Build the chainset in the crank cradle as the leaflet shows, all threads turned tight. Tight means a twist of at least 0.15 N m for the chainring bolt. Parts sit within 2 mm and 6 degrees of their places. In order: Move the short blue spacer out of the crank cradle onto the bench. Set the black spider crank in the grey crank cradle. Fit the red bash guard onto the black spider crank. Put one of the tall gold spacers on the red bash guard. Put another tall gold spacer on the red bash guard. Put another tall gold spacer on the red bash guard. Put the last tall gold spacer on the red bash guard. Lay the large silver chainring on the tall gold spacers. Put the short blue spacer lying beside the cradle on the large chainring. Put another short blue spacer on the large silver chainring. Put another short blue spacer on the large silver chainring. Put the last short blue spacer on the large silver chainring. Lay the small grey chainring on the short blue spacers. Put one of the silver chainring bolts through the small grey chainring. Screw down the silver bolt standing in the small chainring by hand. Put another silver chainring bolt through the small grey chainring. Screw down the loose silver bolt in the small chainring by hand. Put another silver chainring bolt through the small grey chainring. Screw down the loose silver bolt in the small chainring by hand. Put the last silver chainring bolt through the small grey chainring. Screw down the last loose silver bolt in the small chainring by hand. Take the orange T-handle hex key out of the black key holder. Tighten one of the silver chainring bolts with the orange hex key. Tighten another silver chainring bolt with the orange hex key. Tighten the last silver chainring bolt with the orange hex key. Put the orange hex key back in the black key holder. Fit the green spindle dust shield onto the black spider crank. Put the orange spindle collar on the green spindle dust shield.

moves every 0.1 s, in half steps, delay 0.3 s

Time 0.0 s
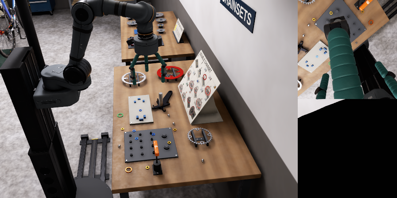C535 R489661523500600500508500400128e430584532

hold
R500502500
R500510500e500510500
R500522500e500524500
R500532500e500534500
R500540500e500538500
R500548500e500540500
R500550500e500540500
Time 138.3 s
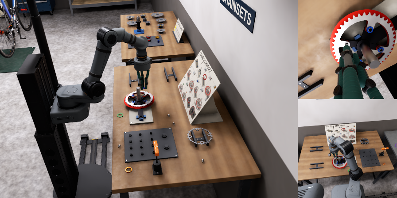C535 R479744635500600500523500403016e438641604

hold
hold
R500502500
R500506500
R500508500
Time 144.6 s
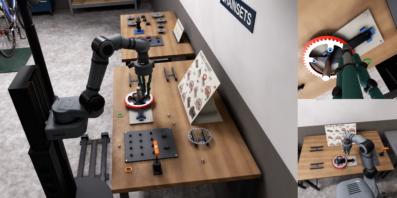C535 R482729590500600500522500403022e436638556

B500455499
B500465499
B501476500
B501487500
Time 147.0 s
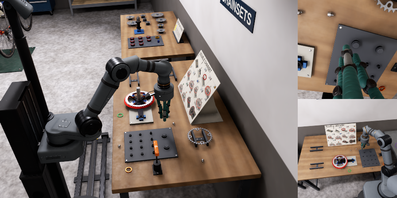C535 R510739549499600500595501468019e459650526

R566526475500424497500
R564526477500424497500
R560524478499430498500
R551520480499440498500
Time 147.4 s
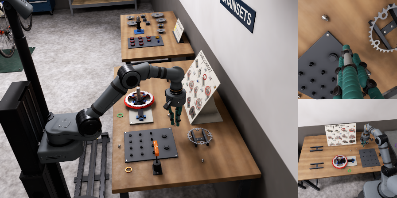C535 R525745543499600500597501525019e470660525

R538518486500456497500
R522512492500474497500
R510506497500488497500
hold
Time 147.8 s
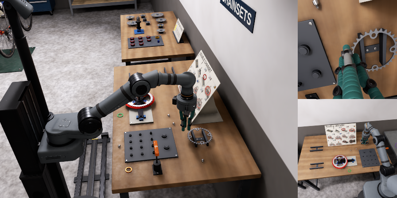C535 R536750539499600500575500566019e479671526

hold
hold
R500510500
R499522498500502500500
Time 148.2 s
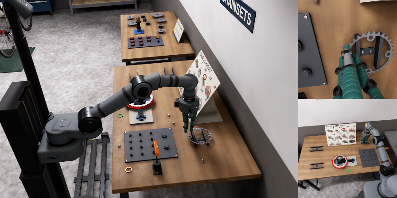C535 R537751538500600500573500569019e479672525

R499524498
R500520497
R499516498
R500514500
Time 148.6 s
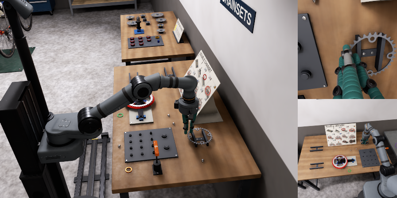C535 R537755538500600500573500568019e480672525

R500508500
R500504500
hold
hold
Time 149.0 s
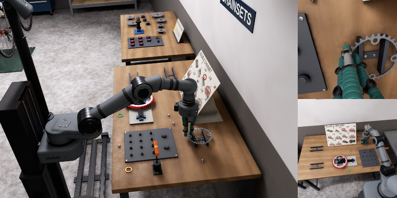C535 R537757538500600500573500568019e480673525

R500500500500500500481
hold
hold
hold
hold
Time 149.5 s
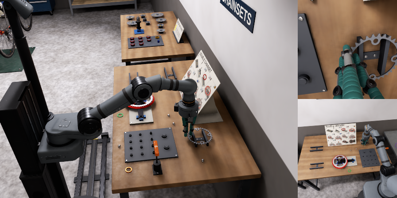C535 R537757538500600500573500568014e480673525

hold
hold
hold
R500482500
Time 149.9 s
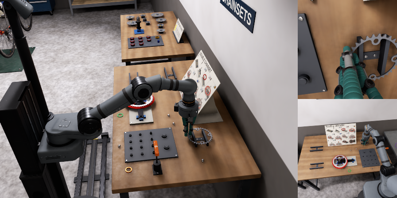C535 R537757538500600500573500568012e480673525

R495466504
R477460522500494500500
R456460543498488501500
R437456562498482501500
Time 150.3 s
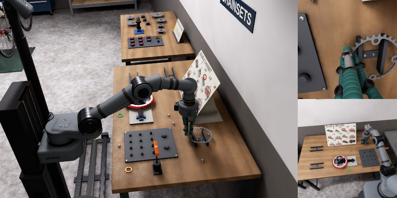C535 R536753539501600500573499569012e479671525

R423456574498478501500
R416462580500478503500
R413470583501476502500
R411478584501476502500
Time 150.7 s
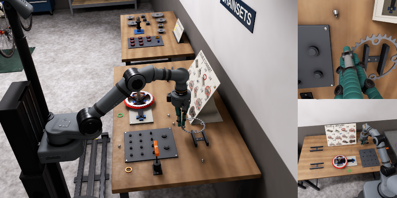C535 R522743553501600500562500578012e469660530

R411480584500476503500
R413480586500476503500e456484535
R413480586500476503500
R414478584501476502500
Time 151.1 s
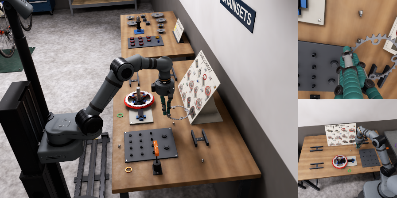C535 R502738572501600500547500589012e457651537

R413476586501476502500
R413476586500476500500
R414478584500474500500
R414484584498474501500
